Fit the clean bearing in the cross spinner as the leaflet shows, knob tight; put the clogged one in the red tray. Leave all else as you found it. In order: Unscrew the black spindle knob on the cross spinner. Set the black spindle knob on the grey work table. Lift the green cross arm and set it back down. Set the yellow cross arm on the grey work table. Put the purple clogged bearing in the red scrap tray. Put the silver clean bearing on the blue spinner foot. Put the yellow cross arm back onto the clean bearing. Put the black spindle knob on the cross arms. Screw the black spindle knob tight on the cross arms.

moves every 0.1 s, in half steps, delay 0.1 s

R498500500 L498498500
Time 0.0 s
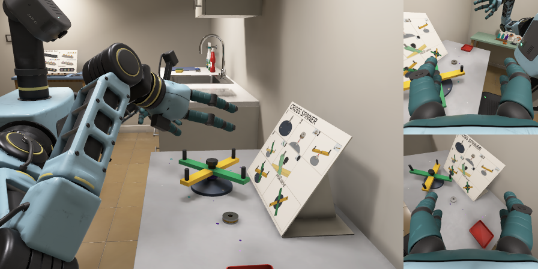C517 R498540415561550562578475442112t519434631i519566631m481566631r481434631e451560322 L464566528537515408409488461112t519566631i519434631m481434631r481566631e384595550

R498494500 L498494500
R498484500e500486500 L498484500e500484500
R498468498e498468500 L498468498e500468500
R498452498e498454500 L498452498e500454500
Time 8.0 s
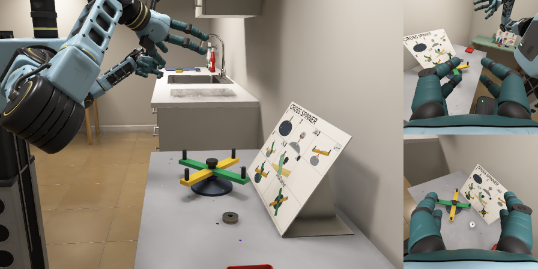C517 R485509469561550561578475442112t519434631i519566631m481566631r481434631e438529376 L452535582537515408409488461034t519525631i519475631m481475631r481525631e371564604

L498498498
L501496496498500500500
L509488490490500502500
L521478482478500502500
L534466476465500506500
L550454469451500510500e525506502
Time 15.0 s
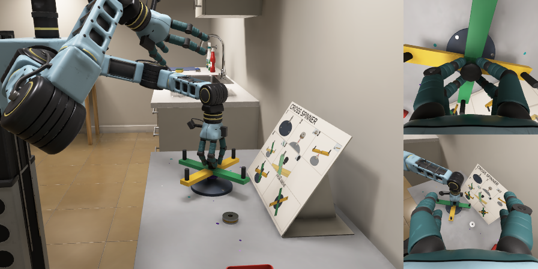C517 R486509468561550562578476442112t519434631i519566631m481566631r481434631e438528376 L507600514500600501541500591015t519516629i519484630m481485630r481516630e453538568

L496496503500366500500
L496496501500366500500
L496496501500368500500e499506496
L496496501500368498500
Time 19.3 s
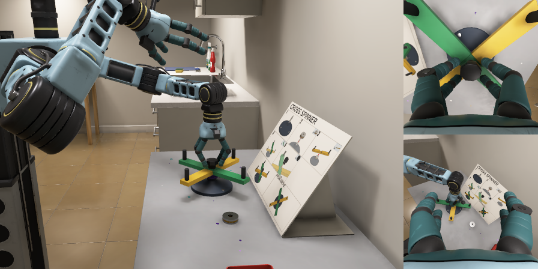C517 R486509468561550562578476442112t519434631i519566631m481566631r481434631e438529376 L507599514500600500400500497035t519525631i519474631m481474631r481526631e452543568

L498498500500634502500e506484497
L498500500500634500500
L498500502498634500500
L498498502498634500500
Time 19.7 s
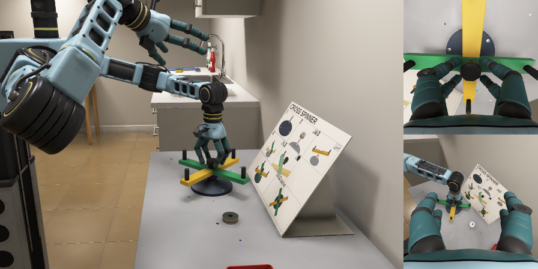C517 R486509468561550562578476442112t519434631i519566631m481566631r481434631e438529376 L507599514500600501427500569035t519525631i519474631m481474631r481526631e453540568

L498498502500634500500e504486499
L496498501500634500500
L496498501500632502500
L496498503500632502500
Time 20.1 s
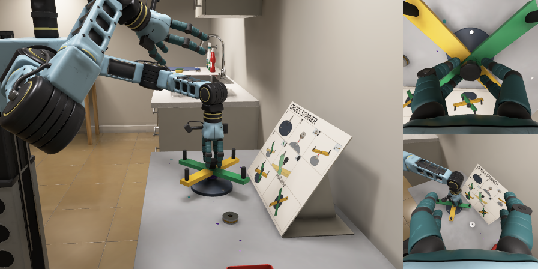C517 R486509468561550562578476442112t519434631i519566631m481566631r481434631e438528376 L507599514500600500488500599035t519525631i519474631m481474631r481526631e453538569

L498498502500634500500
L498500502500634500500e504490497
L498500500500634500500
L498498500500634500500
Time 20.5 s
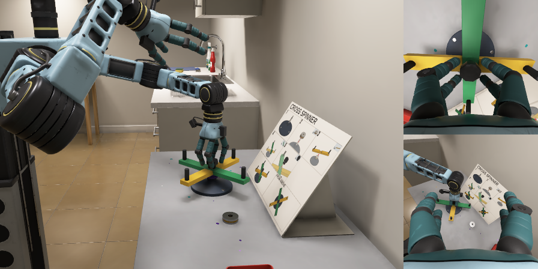C517 R486509468561550562578476442112t519434631i519566631m481566631r481434631e438528376 L507599514500600500569500573035t519525631i519474631m481474631r481526631e453537569

L498498500500634500500
L498498502500634500500e502490500
L496500503500632500500
L496498503500610500500
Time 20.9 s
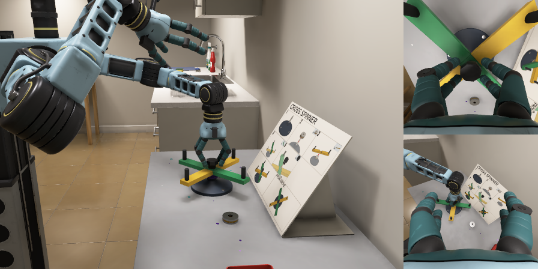C517 R486509468561550562578476442112t519434631i519566631m481566631r481434631e438528376 L507599514500600501600500502035t519525631i519474631m481474631r481526631e454536569

L498498502500568500500
L498498502
hold
hold
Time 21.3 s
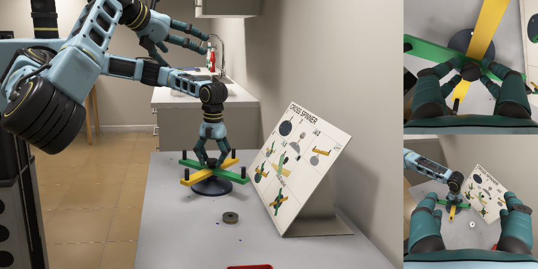C517 R486509468561550562578476442112t519434631i519566631m481566631r481434631e438529376 L507599514500600501593501464035t519525631i519474631m481474631r481526631e454535569

hold
Lt500496500i500505500m500505500r500495500
Li500510500r500490500
Lt500496500i500506500m500505500r500496500
Lt500496500i500504500m500505500r500496500
Lt500496500i500503500m500505500r500501500
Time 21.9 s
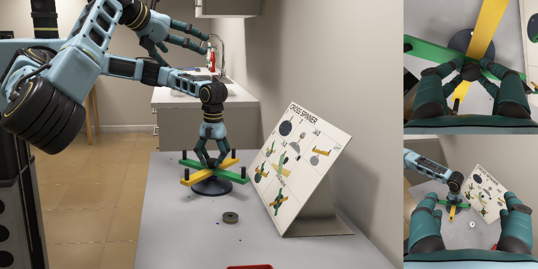C517 R486509468561550562578476442112t519434631i519566631m481566631r481434631e438529376 L507599514500600501593500464027t519522631i519479631m481478631r481521631e454535569

L496498501500492500500t500496500
L498498500500454500500t500497499i500506498m500507498r500493498
L498500500500414500500t500490496i500517493m500518493r500480493
L498500500500384498500t500485493i500524489m500525488r500473488e500502498
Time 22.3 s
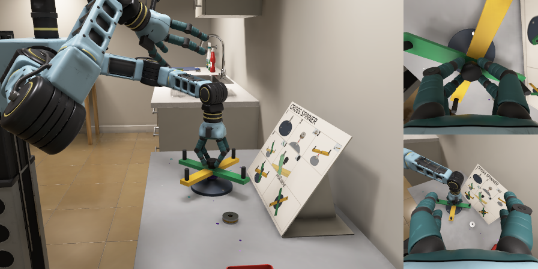C517 R485509468561550562578476442112t519434631i519566631m481566631r481434631e438529376 L507599514500600501596501471020t519519631i519482631m481481631r481521631e454535569

L498498502500372498500t500485493i500524488m500526487r500474488
L498498502500368498500t500485494i500525487m500528486r500473487
L498498502500366500500t500484493i500527485m500529484r500471485
L498498502500366500500
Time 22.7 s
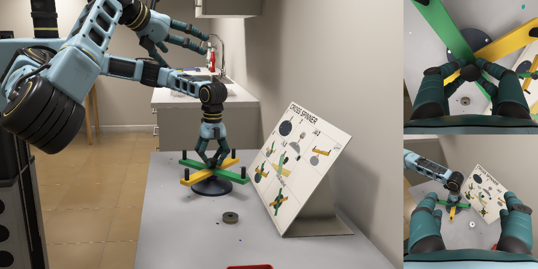C517 R485509468561550562578476442112t519434631i519566631m481566631r481434631e438529376 L507599514500600501592500540014t519515629i519485630m481483630r481517630e453536569

L498498502500366500500t499485494i500527486e499506496
L498498502500366498500t499486494i500526486m500528485
L498498502500366498500
L498498502500366500500t499487494i500525487m500527486r500472486
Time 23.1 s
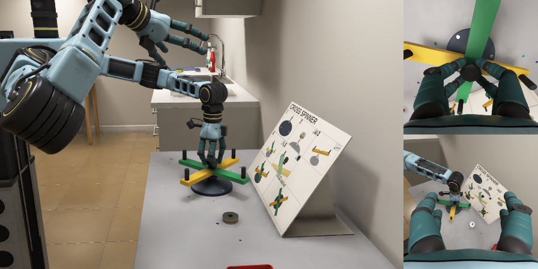C517 R486509468561550562578476442112t519434631i519566631m481566631r481434631e438528376 L507599514499600500545500589013t519515629i519485630m481483630r481517630e453538569

L498498502500366500500e499506496
L499498504500366500500
L499498504500366500500
L499498504500366500500
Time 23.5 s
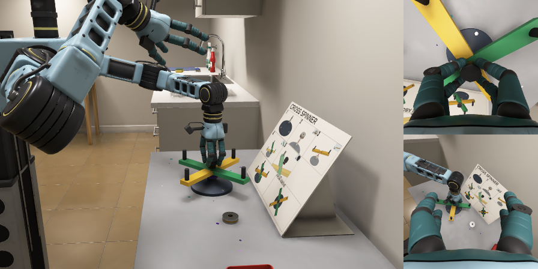C517 R486509468561550562578476442112t519434631i519566631m481566631r481434631e438528376 L507599514500600500460500592013t519515629i519485630m481483630r481517630e453539568

L499498504500366500500
L499498504502366498500e499506496
L499498504502366498500
L497498505502366498500
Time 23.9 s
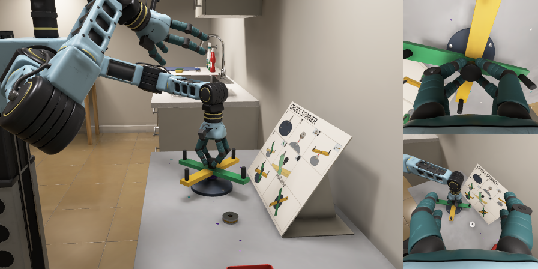C517 R486509468561550562578476442112t519434631i519566631m481566631r481434631e438528376 L507599514499600500407499536014t519515629i519485630m481483630r481517630e452541568

L497498505500366500500
L497498505500366500500
L497498505500366500500e497510496
L496498503500366498500
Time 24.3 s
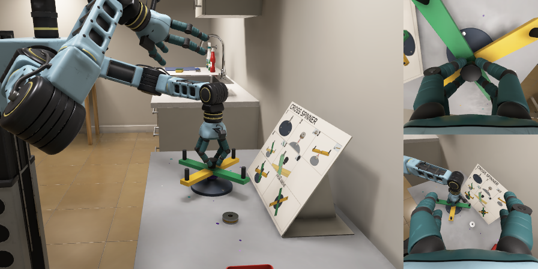C517 R486509468561550562578476442112t519434631i519566631m481566631r481434631e438528376 L507599514499600500405500469014t519515629i519485630m481483630r481517630e452543567

L496498503502366498500
L496498503502366500500
L496498503500366500500t499486494i500526486m500528485r500471484
L496498503500366498500e497512494
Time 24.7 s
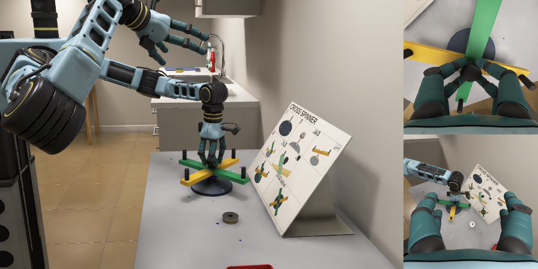C517 R486509468561550562578476442112t519434631i519566631m481566631r481434631e438529376 L507599514500600500464500407013t519515629i519485630m481483630r481517630e451546567

L496498503500374498500
L496498503500410500500
hold
hold
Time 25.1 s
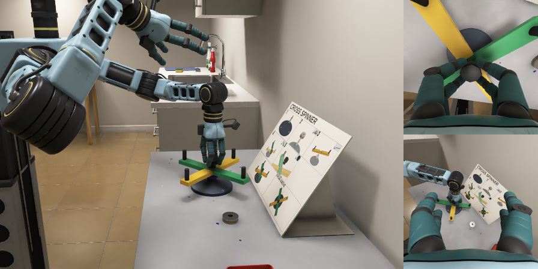C517 R486509468561550562578476442112t519434631i519566631m481566631r481434631e438528376 L507599514500600500535500406013t519515629i519485630m481483630r481517630e450548566

Lt499492498i501518492m501521491r501479491
Li501517492m501520491r501480491
Lm501520491
L496498501t500495498i500509497m500510496r500489496
Lt500499499i500501500m500501500r500499500
Lt500502500i500498500m500498500r500502500
Lt500504500i500496500m500496500r500504500
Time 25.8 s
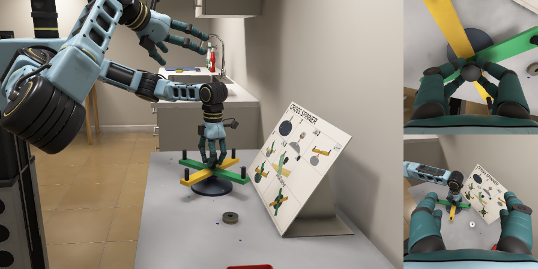C517 R486509468561550562578476442112t519434631i519566631m481566631r481434631e438528376 L507599514500600500541500409016t519516630i519484630m481482630r481518630e450548566

Lt500506500i500493500m500494500r500506500
Lt499508501i500491500m500493500r500506500
L496498503500524500500t499507501i500492500
L498498502500566500500t500504501i500496501m500497500r500502500
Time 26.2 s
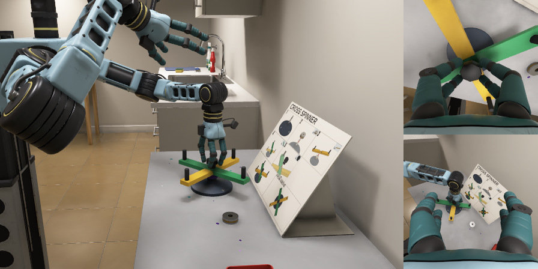C517 R485509468561550562578476442112t519434631i519566631m481566631r481434631e438528376 L507599514500600500541500409030t519523630i519477630m481476631r481525631e450548566

L498498502500606500500t500501501
L498500502500626500500
L498498502500632500500e507480505
L498498502500634500500
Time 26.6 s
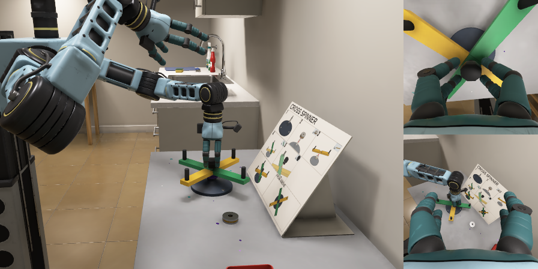C517 R486509468561550562578476442112t519434631i519566631m481566631r481434631e438529376 L507599514500600500483500401036t519526631i519474631m481474631r481526631e451547566

L498498502500634500500
L498498502498634500500
L496500501498634502500
L496498503498636500500e505482505
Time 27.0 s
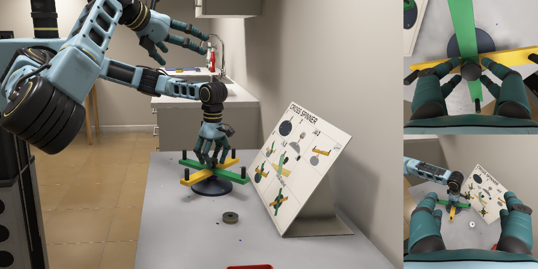C517 R486509468561550562578476442112t519434631i519566631m481566631r481434631e438529376 L507599514500600501424500435035t519526631i519474631m481474631r481526631e452544567

L498498502500636500500
L498498502500634500500
L498498502500634500500
L498498500500634502500
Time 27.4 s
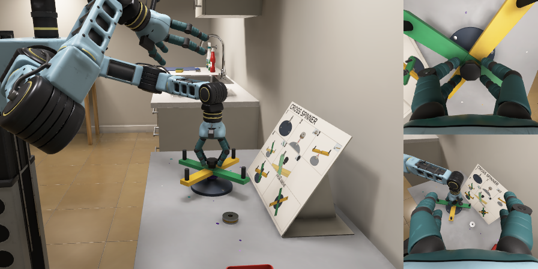C517 R486509468561550562578476442112t519434631i519566631m481566631r481434631e438528376 L507599514500600501402500519035t519526631i519474631m481474631r481526631e452541568

L498500500500634502500
L498500500500634502500e502486500
L498498502500634500500
L498498502500636500500
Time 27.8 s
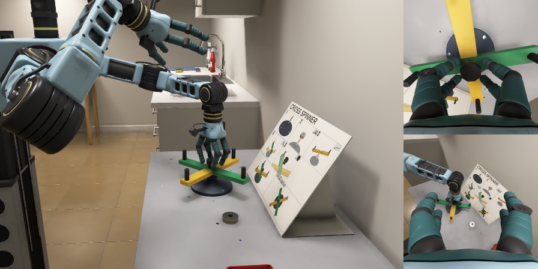C517 R486509468561550562578476442112t519434631i519566631m481566631r481434631e438528376 L507599514500600501444499583035t519526631i519474631m481474631r481526631e453540568

L496498503498636500500
L496498503500636502500
L498498502500634500500e504486499
L498498500500634500500
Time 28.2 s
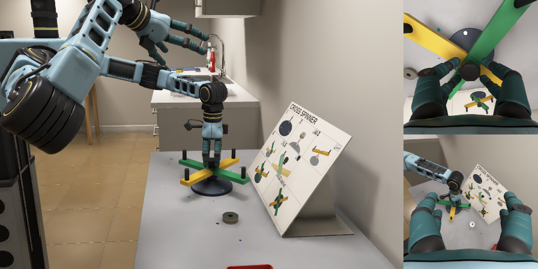C517 R486509468561550562578476442112t519434631i519566631m481566631r481434631e438528376 L507599514500600500521500598035t519526631i519474631m481474631r481526631e453538569

L498498500500634500500
L496500501500634500500
L496498503500634500500
L496498503500634500500e504492497
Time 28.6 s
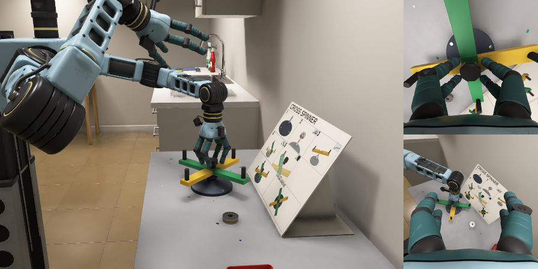C517 R486509468561550562578476442112t519434631i519566631m481566631r481434631e438528376 L507599514500600500578500562035t519526631i519474631m481474631r481526631e453536569

L498498502500636500500
L498500500500636500500
L498500500500612500500
L498498500500568500500
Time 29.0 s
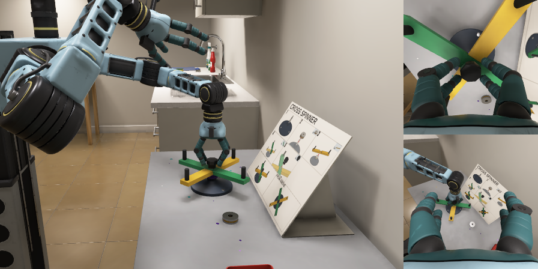C517 R486509468561550562578476442112t519434631i519566631m481566631r481434631e438528376 L507599514500600500598500479035t519526631i519474631m481474631r481526631e454535569

L498498502500530500500
hold
hold
hold
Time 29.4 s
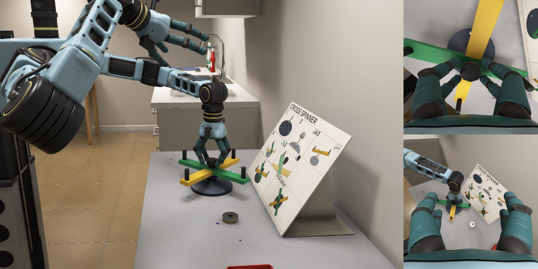C517 R486509468561550562578476442112t519434631i519566631m481566631r481434631e438528376 L507599514500600500591500459035t519526631i519474631m481474631r481526631e454535569

Lt500494500i500505500m500505500r500495500
Lm500510500r500490500
Lt500494500i500505500m500506501r500496501
Lt500494500i500505500m500504500r500496500
L496500501500498500500t500496500i500505500m500499500r500501500
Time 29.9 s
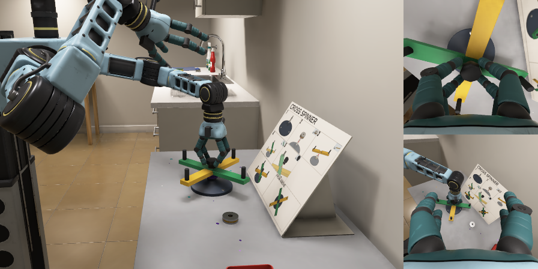C517 R486509468561550562578476442112t519434631i519566631m481566631r481434631e438528376 L507599514500600500591500459025t519520631i519479631m481480631r481521631e454535569

L496500503500490500500t500497498i500505498m500506498r500494498
L496500503500454500500t500492497i500512496m500515495r500486495e502496498
L496498503500414500500t500488495i500517493m500521492r500479492
L498498502500382498500t500488495
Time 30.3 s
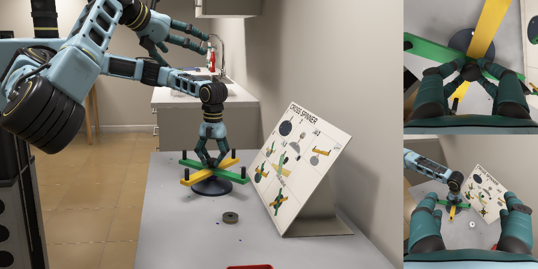C517 R486509468561550562578476442112t519434631i519566631m481566631r481434631e438528376 L507599514500600500596501472017t519517631i519483630m481482631r481518630e454535569

L498498502500370498500t500487495i500518492m500522491r500479491
L498498502500366500500t500486494i500519491m500523489r500478490
L498498502500366500500t500486494i500521490m500525488r500476489e499504496
L498498502500364500500m500524489r500477490
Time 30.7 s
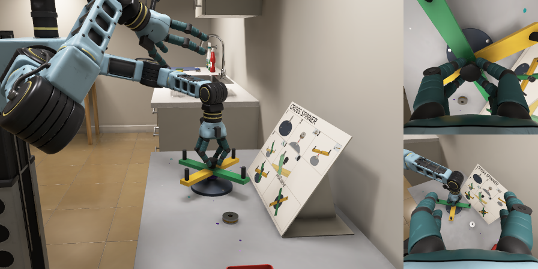C517 R485509468561550562578476442112t519434631i519566631m481566631r481434631e438528376 L507599514500600500589500545015t519515630i519484630m481483631r481517630e453536569

L498496502502364500500t499487495i500520491
L498496502500364500500
L498498502500366500500t499488495i500519491m500523490r500478490
L498498502500366498500e500506498
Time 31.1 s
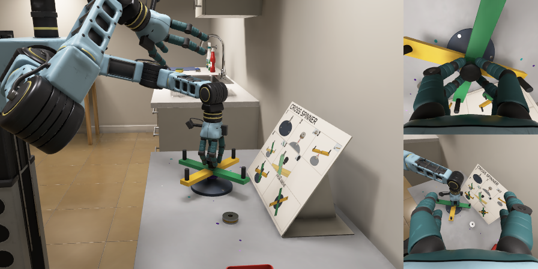C517 R486509468561550562578476442112t519434631i519566631m481566631r481434631e438528376 L507599514499600500530500595014t519514630i519484630m481483630r481517630e453537569

L498498502502364500500
L498498502502364500500
L498498502500364500500i500518492m500522491r500479491
L499498504500366498500e498508500
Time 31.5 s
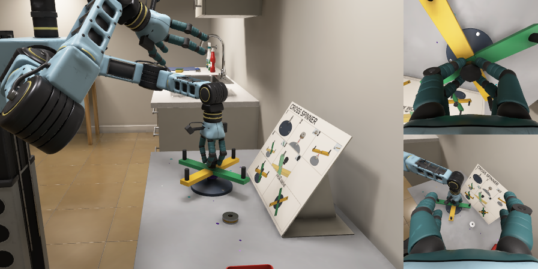C517 R486509468561550562578476442112t519434631i519566631m481566631r481434631e438528376 L507599514499600501453499588014t519515630i519484630m481483631r481517630e453539568

L499498504500366498500
L499498504500366500500
L499498504500364500500
L499498504500364500500
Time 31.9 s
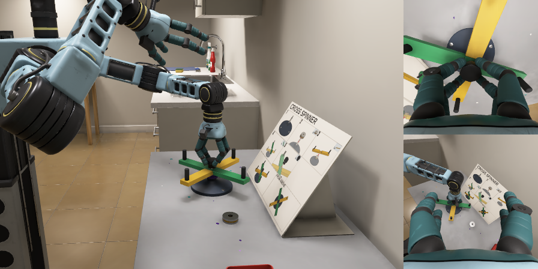C517 R485509468561550562578476442112t519434631i519566631m481566631r481434631e438528376 L507599514500600500408500538014t519515630i519484630m481483631r481517630e452541568

L499498504500364500500e497508496
L497498505500364498500
L497498505502364498500t499489496m500521491
L497498505502366500500
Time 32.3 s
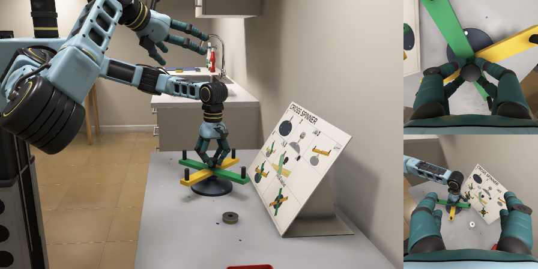C517 R486509468561550562578476442112t519434631i519566631m481566631r481434631e438528376 L507599514500600500413500451014t519515630i519484630m481483631r481517630e452543568

L497498505500366500500
L497498505500366500500e497512494
L496498503500364498500i500517492r500480491
L496498503502364498500m500520491
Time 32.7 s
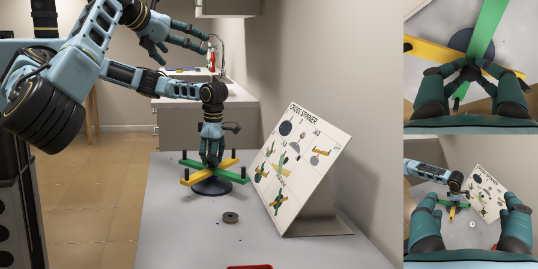C517 R486509468561550562578476442112t519434631i519566631m481566631r481434631e438528376 L507599514499600500473500404014t519515630i519485630m481483631r481517630e451545567

L496498503500372498500t499489496i500516493
L496498503500410500500r500480492
L496498503500452500500
hold
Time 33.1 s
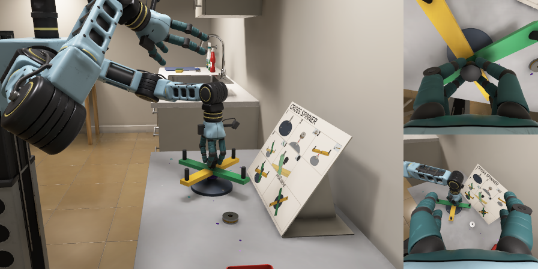C517 R486509468561550562578476442112t519434631i519566631m481566631r481434631e438529376 L507599514500600500535500406014t519515630i519485630m481483631r481517630e450548566

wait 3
Lt499492496i500514494m500517493r500483493
Lt499499499i500505498m500507497r500493497
Lt499507501i500494501m500496500r500504500
Lt499510501i500490501m500492500r500508500
Lt499510501i500489501m500491500r500508500
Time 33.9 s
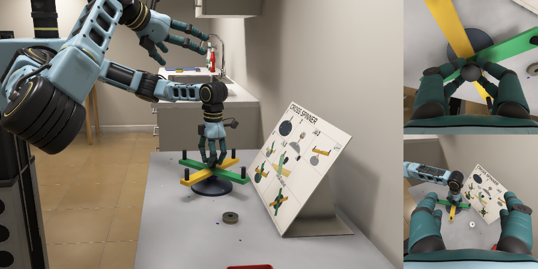C517 R486509468561550562578476442112t519434631i519566631m481566631r481434631e438529376 L507599514500600500542500409017t519517630i519484630m481482630r481519631e450548566

L496498501500508500500t500507501i500491501m500493501r500507501e504492499
L498498500500544500500t500502500i500496500m500497500r500503500e505486503
L498498502500586500500i500499500r500500501
L498498502500618500500t500499500i500501500r500499500
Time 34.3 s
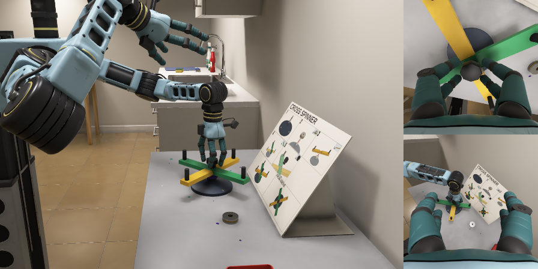C517 R486509468561550562578476442112t519434631i519566631m481566631r481434631e438528376 L507599514500600500535501406037t518527631i519473631m481474631r481527631e450547566

L498498502498630500500
L496500501498634500500
L498498500500634500500e505482503
L498498500500634500500
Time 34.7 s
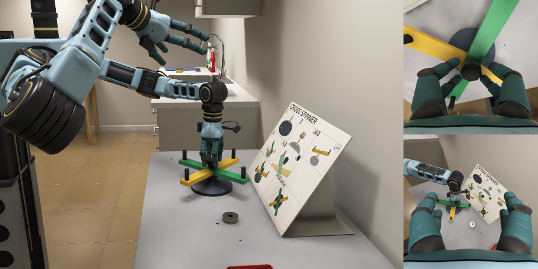C517 R486509468561550562578476442112t519434631i519566631m481566631r481434631e438529376 L507599514500600500465500406036t518526631i519474631m481474631r481526631e451545567

L498498502500634500500
L496498503500634502500
L498498502498634502500
L498500502498634502500e504484501
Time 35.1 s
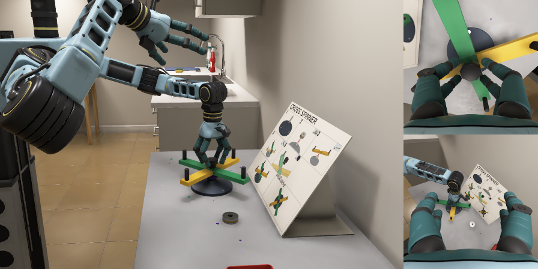C517 R486509468561550562578476442112t519434631i519566631m481566631r481434631e438528376 L507599514500600501413500451035t518526631i519474631m481474631r481526631e452543568

L498500502498634500500
L498498502500634500500
L498498502500634500500
L496498503500634500500
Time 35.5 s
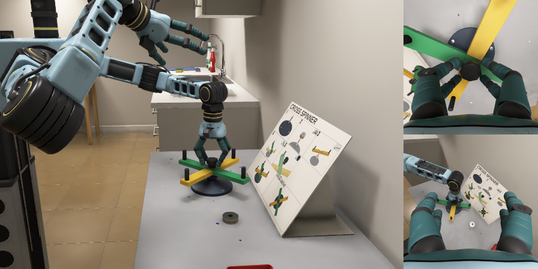C517 R486509468561550562578476442112t519434631i519566631m481566631r481434631e438528376 L507599514500600500407500536035t518526631i519474631m481474631r481526631e452540568

L496498503500634500500e504486501
L498498500500634500500
L498500500500634502500
L498498500500634502500
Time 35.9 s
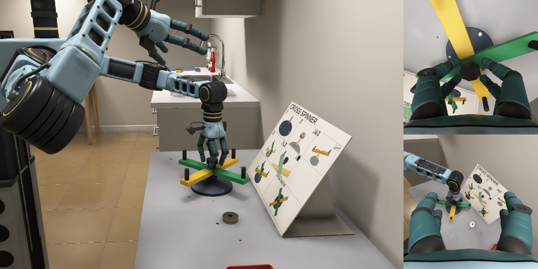C517 R486509468561550562578476442112t519434631i519566631m481566631r481434631e438528376 L507599514500600500451500587035t518526631i519474631m481474631r481526631e453539569

L498498502500634500500
L498498502500634500500e504486499
L496500503500632500500
L496498501500632500500
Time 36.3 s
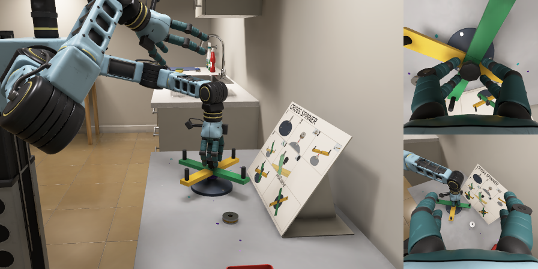C517 R486509468561550562578476442112t519434631i519566631m481566631r481434631e438528376 L507599514500600500537500593035t518526631i519474631m481474631r481526631e453537569

L498498500500634500500
L498498500500634500500
L498500502500634500500
L496500503500634500500e502490500
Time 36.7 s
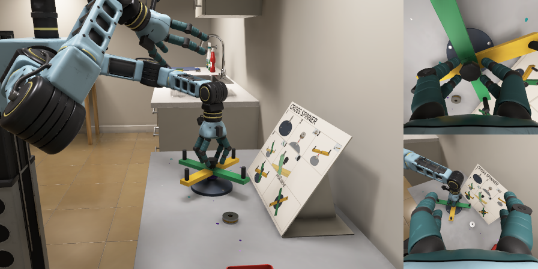C517 R486509468561550562578476442112t519434631i519566631m481566631r481434631e438529376 L507599514500600500592500539035t518526631i519474631m481474631r481526631e454536569

L496498503500628500500
L498498500500590500500
L498498502500548500500
hold
